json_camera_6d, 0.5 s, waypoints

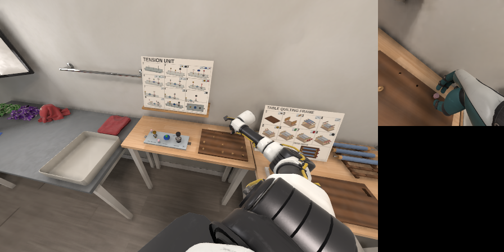R 310 33 898, -1 74 67, 14 -66 73, 23, tips 15 28 125, 24 66 126, 6 66 125, -10 40 66, -22 39 59. Base. Head -37 41. Camera 1483, 1 -74 -67
{"arm": {"position": [0.310, 0.033, 0.898], "rotation": [-0.990, -0.105, 0.098, 0.143, -0.663, 0.735], "gripper": 0.023, "thumb": [0.015, 0.028, 0.125], "index": [0.024, 0.066, 0.126], "middle": [0.006, 0.066, 0.125], "ring": [-0.010, 0.040, 0.066], "little": [-0.022, 0.039, 0.059]}, "base": [0.000, 0.000, 0.000], "head": [-0.642, 0.719]}

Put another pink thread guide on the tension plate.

{"arm": {"position": [0.310, 0.045, 0.910], "rotation": [-0.990, -0.104, 0.098, 0.142, -0.665, 0.733], "gripper": 0.012, "thumb": [0.015, 0.034, 0.125], "index": [0.024, 0.060, 0.126], "middle": [0.006, 0.061, 0.125], "ring": [-0.010, 0.040, 0.066], "little": [-0.021, 0.039, 0.060]}, "base": [0.000, 0.000, 0.000], "head": [-0.642, 0.719]}
